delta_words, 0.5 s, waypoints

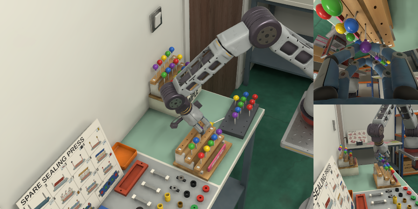R 109 1182 1140, 47 86 22, -45 2 89, 20, tips 19 -18 146, 18 18 146, -18 5 146, -18 -6 146. Base. Camera 1350, -4 68 73, 100 7 0

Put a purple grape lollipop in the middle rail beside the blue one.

R left 1 down 5 away 1 close 14t500510496i500485495m500487494r500513494 B500500500
